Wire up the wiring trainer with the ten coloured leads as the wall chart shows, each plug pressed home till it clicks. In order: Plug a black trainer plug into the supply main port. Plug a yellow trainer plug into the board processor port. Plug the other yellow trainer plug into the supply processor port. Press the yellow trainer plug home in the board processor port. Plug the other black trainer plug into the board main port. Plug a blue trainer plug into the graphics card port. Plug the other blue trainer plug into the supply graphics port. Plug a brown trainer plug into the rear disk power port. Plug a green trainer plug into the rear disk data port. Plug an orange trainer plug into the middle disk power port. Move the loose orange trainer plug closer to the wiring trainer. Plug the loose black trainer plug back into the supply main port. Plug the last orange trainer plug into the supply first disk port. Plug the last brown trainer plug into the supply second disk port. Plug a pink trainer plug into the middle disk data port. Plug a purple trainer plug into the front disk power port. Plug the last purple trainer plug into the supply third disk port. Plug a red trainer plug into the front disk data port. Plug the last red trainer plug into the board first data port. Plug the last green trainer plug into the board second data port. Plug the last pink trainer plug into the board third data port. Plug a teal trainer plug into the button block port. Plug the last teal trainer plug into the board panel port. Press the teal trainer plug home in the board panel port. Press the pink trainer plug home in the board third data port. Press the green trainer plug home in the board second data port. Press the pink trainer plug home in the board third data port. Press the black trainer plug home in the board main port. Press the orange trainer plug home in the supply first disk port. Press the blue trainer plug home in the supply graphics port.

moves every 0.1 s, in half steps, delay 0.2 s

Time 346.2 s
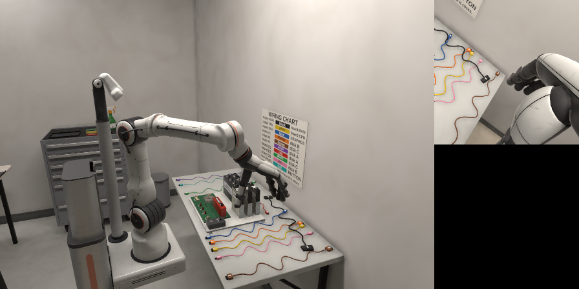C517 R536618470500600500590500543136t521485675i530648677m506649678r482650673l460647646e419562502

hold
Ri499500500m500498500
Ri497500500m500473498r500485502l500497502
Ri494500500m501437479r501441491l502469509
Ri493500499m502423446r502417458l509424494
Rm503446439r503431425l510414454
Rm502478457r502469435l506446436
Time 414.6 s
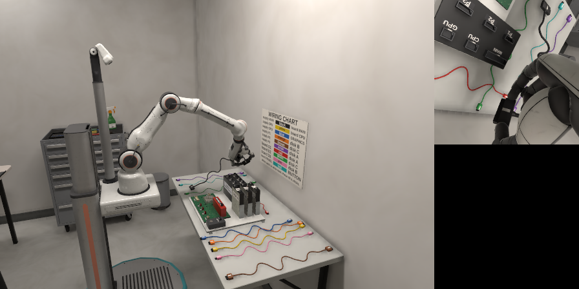C517 R546651653564562546424559526028t523533658i523600658m509564589r486561580l469559572e439548596

R469500475533534511500
R467504477531534512500
R467508481533532511500
R468510482533534511500
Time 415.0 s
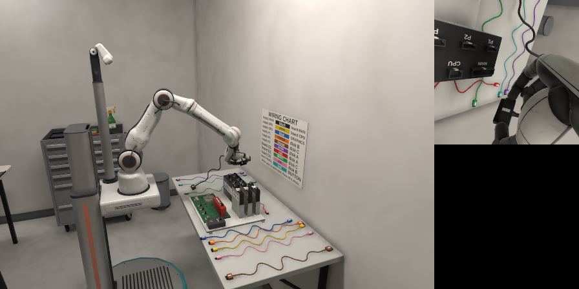C517 R540651647571557542431543559028t523533658i523600658m509564589r486561580l469559572e433542590

R467514484533534511500
R468516485531534509500
R470518489527530508500
R478514493523526506500i504479490
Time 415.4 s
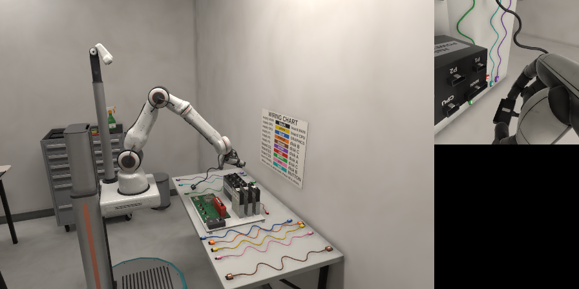C517 R534654643576554536447520582028t523533658i523600658m509564589r486561580l469559572e428540586

R484514495519520505500
R490512497513514503500
R494508498508508503500t502523489i504478491
R496504499504504501500
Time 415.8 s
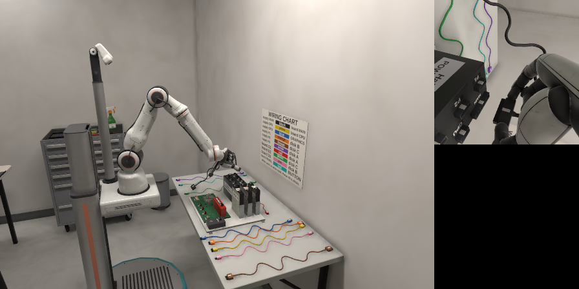C517 R530657642579553530461505592028t523532658i523600657m509564589r486561580l469559572e427539585

hold
hold
hold
hold
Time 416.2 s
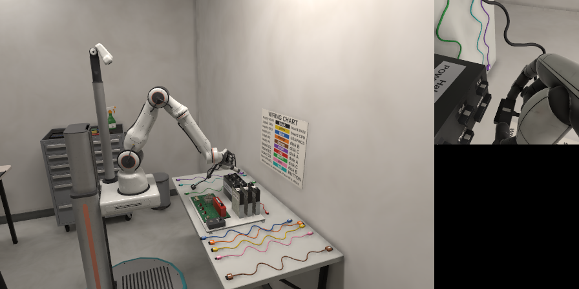C517 R529658642580553529465501594028t523532655i524600657m509564589r486561580l469559572e428539585

hold
R499498502
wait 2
R498500499
R500506497503500500500
R502514497506498499500
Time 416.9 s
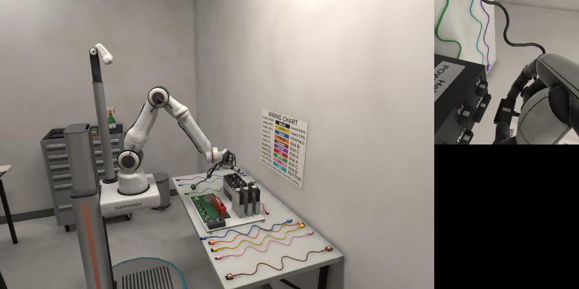C517 R529658642580553529465501594028t523532655i524600657m509564589r486561580l469559572e428539586

R504522495507496501500
R504524495507494501500
R502516497
R501508498
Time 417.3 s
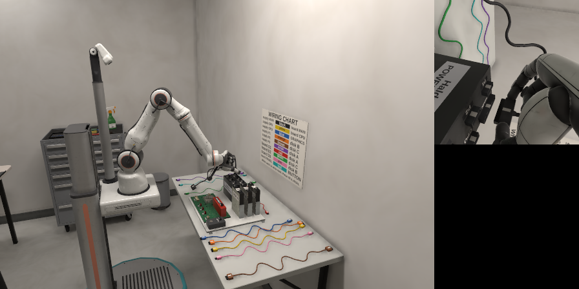C517 R530661642579552532464498593028t523532655i524600657m509564589r486561580l469559572e432542585

R498502499
R496504499
R496504499
R498504499
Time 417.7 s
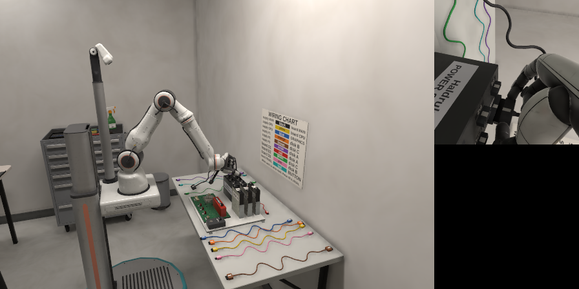C517 R531664642579551534462497592028t523532655i524600657m509564589r486561580l469559572e435544585

R498504499
hold
hold
R498504499502500504500
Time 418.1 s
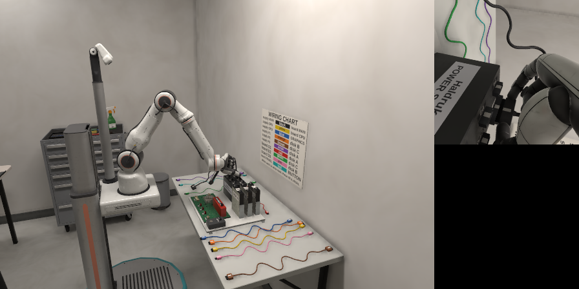C517 R531665642579551534462497593028t522532655i524600657m509564589r486561580l469559572e436544585

R500506497504500508500
R500510497504500508500
R500514497505500507500
R500516497505500504500
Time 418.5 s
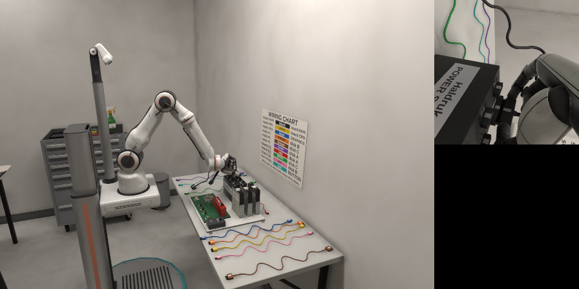C517 R530665642577553535462494592028t521533655i524600657m509564589r486561580l469559572e437545585

R500518497505500504500
R500520497
hold
hold
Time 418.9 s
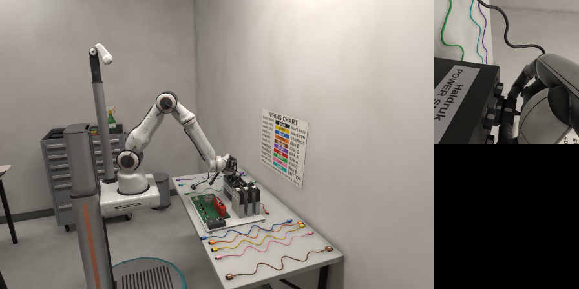C517 R531666642576554536463490592028t518533654i524601657m509564589r486561580l469559572e438546584

hold
R498514499497500498500
R498508499495500496500
hold
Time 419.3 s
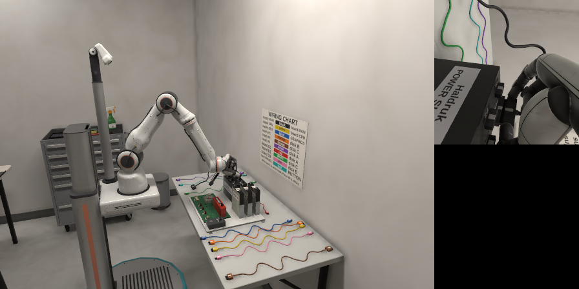C517 R530666641576554536463490592027t517534653i523601657m509564589r486561580l469559572e439546584

R500508500
hold
hold
R500506497506498499500
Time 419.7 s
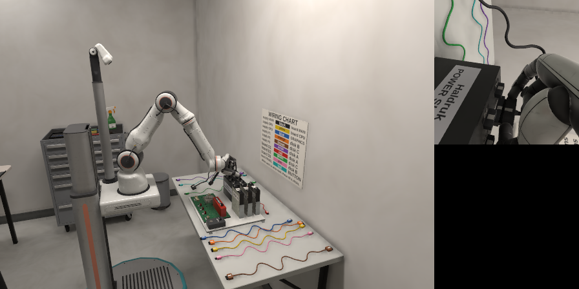C517 R530666642577554535463492593027t518534654i524601657m509564589r486561580l469559572e438545585

R498504496513498500500
R499508494513500503500
R499514494510500503500
R498516496508500503500
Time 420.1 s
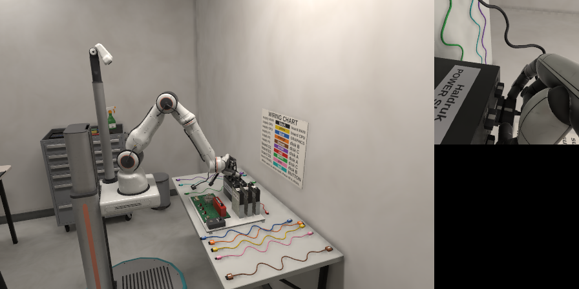C517 R530666641577552537463488592028t519533654i524601657m509564589r486561580l469559572e439546584

R498520496505500504500
R500520497
R500520497500498503500
hold
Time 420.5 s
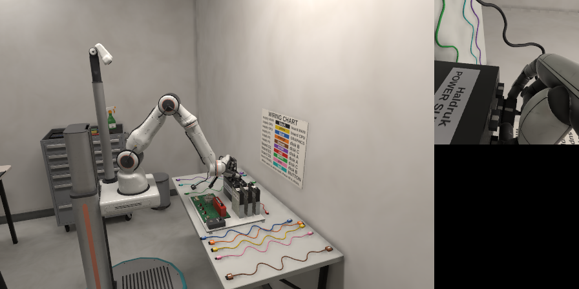C517 R530666641576552540464482592027t517534653i524601657m509564589r486561580l469559572e441548583

hold
R498514499497498498500
R498510499494498495500
R498510499
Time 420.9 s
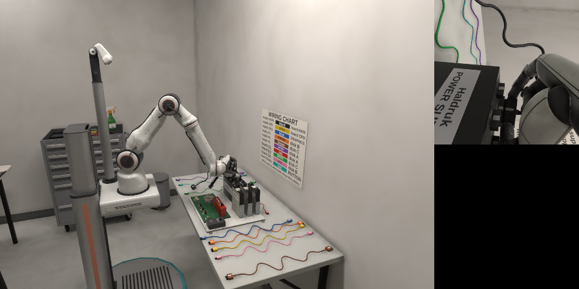C517 R530667641575552540464482591027t516535653i523602657m509564589r486561580l469559572e442548583

R498510499
hold
hold
R497510498497496485500
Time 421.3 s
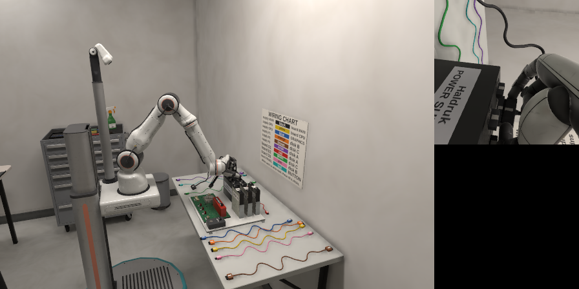C517 R530666641576552539463485592027t518534653i523601657m509564589r486561580l469559572e441548583

R494508498495492471500
R495512496497494478500
R497516498501498493500
R498518499502498501500
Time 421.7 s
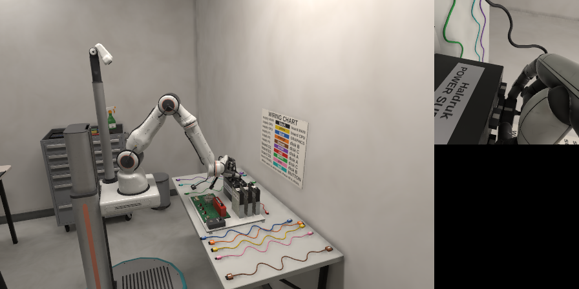C517 R530666641580544540459491591028t520534654i523601657m509564589r486561580l469559572e441548583

R498520499
hold
Rt506522494i504475490
R498510499498498499500
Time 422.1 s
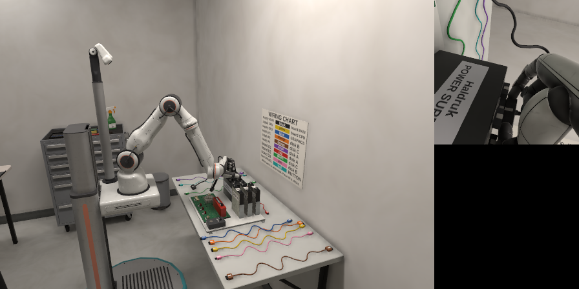C517 R530666641581541541459490591028t519534653i523602657m509564589r486561580l469559572e443549583

R498506499497498498500
R498504499
hold
hold
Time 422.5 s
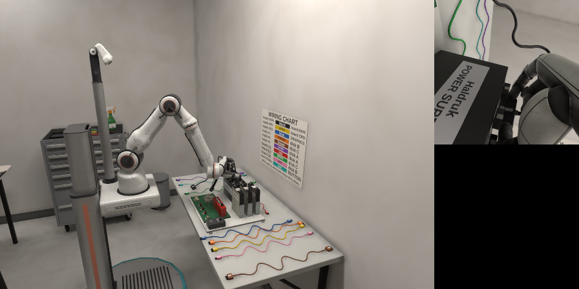C517 R530667641582541541459492591027t519534654i523602657m509564589r486561580l469559572e442549583

R498502499t505520495i504477492m500500501r500500501l500500501
R498500499500500500500t504511502i502487500m500498507r500499502l501497503
Rt501501507i499499506m500497511r500497509l501499506
R498500499t500494508i498504507m500500509r500497512l501498507
R500498497i499505505m500501509
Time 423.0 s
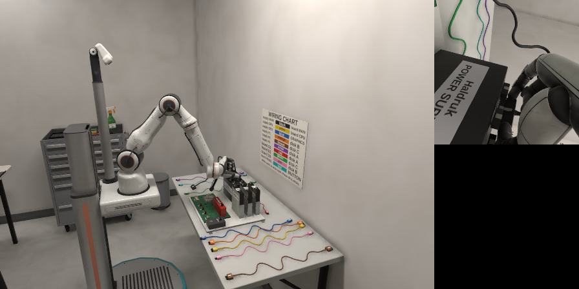C517 R530666641582541540459492591028t520534654i523602657m509564590r486560580l469559573e442548583

R497494498t501494503i499504503m500500506r500500506
R488488496t501495502i500501501r500500502l500500502
R481482492502500501500t499496501l500500502
R476476491t501498500i500499499l500500502
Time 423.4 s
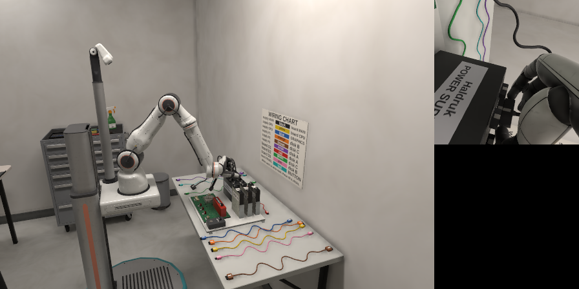C517 R529666641582542540459493591034t519529663i521607666m509562604r486557593l469556580e441548583

R478478493t502500500l501500502
R485486496t502501500
Rl501499502
hold
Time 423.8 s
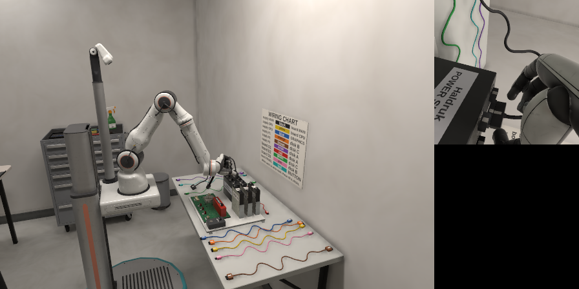C517 R526662639581542540459492591037t520526664i521606665m509562605r486557594l469556583e436544582

R498500499
hold
hold
R491486495500500497500t502506491i502494491
R483472489500502497500t503511491i503489491
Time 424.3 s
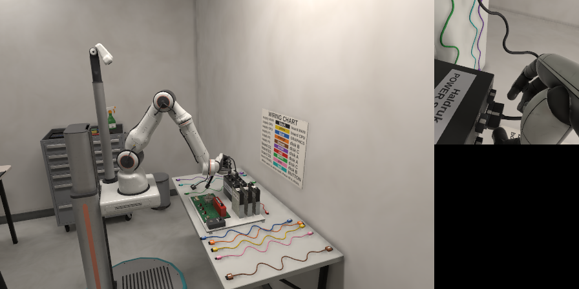C517 R524661639581542540459492591036t521527664i521606665m509562605r486557594l470555585e436544582

R474458472497504495500t502511493i502489494
R471452456490502490500t501508498i501492499
R474456439477498484500
R483468428467494481500t500499501i500499499
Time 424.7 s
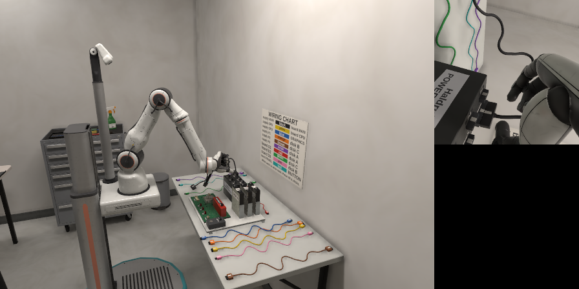C517 R522656636583540539460494592021t524537655i524596657m509562605r486557594l470555585e429540581

R490480429459490480500t500500499i501494498m500500499r500500498l500500499
R495490435457488481500t501500500i500499500m499500500r499500500l500501500
R499496440455488482500t500503498i500497499r500500499l500500499
R499500443454488484500t500501500i499502501m500500501r500500501l500500501
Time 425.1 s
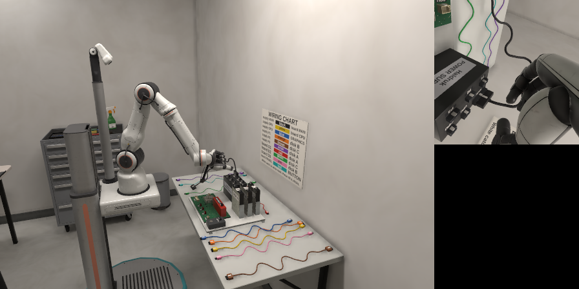C517 R518649622587536534457519588016t524539655i524592656m509561605r486557594l470555584e414533578

R501502444454486484500t500501500
R502504446453484485500
R504506447453484485500i500501500
R504506447454484487500
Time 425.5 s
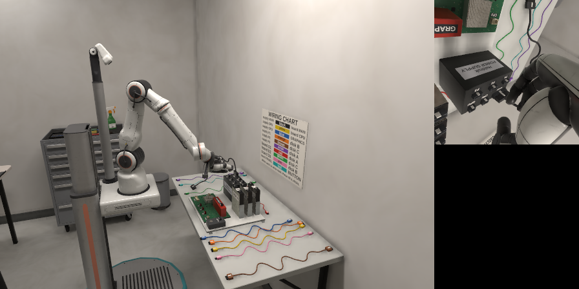C517 R517648611588535532454548574013t524541654i525591656m509561605r486557593l469556584e406531578

R503508448454484487500
R504510450454482487500
R503510451455482490500
R504510450455482490500
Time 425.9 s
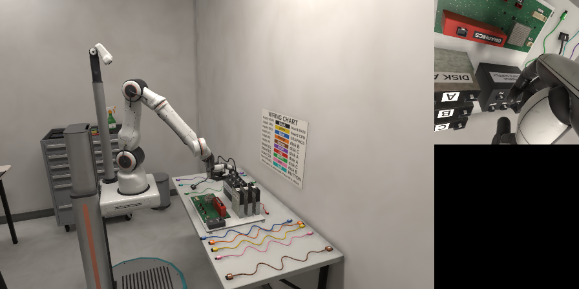C517 R518650599588535532453575547014t524541654i525592657m509561605r486557594l469556585e401530579

R503512451455480490500
R503514451455480490500
R503512451455480490500
R503512451455478490500
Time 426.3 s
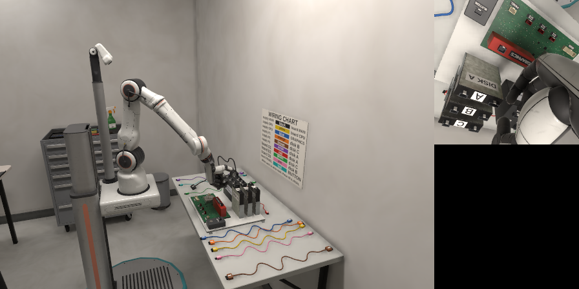C517 R519653587586538534457590508014t524541654i525592657m509561605r486557594l469556585e399530579

R503514451456478491500
R502516453458478492500
R502516453456476491500
R501518450457474489500
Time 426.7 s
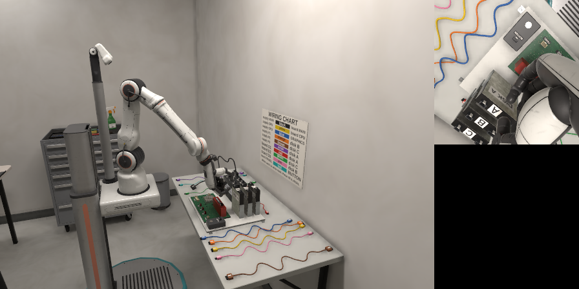C517 R519655578584541536465591477014t524541654i525592657m509561605r486557594l469556585e399530579

R501518450459474490500
R498520448459474493500
R500518449461474492500
R498520448461472492500
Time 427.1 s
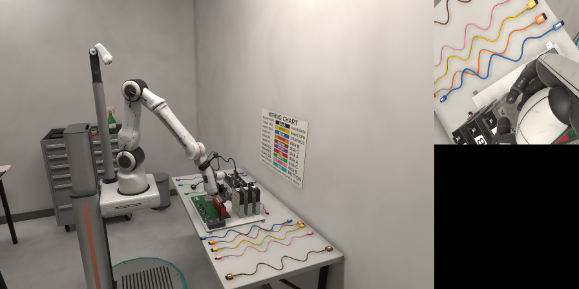C517 R520658568580546539480581445014t524541654i525592657m509561605r486557594l469556585e402530578

R497520446463470491500
R495520445468470492500
R497518449471472492500
R496514456473476492500
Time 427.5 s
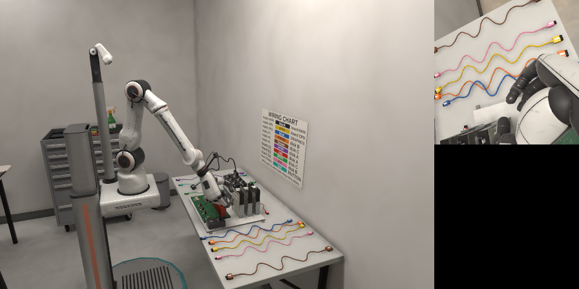C517 R520663558573554542502559419014t524541654i525592657m509561605r486557594l469556585e406531576

R496512466478480493500
R496510473484484495500
R498506480488488496500
R498504486491492498500
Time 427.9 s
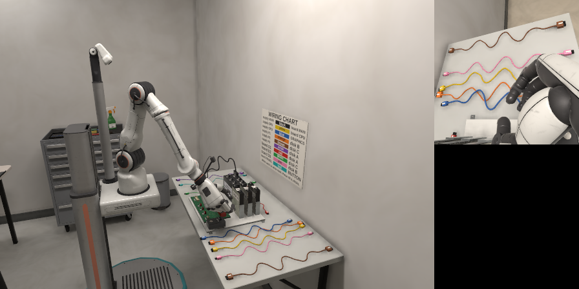C517 R519667549568558545522542412014t524541654i525592657m509561605r486557594l469556585e411533571

hold
hold
hold
B500496500
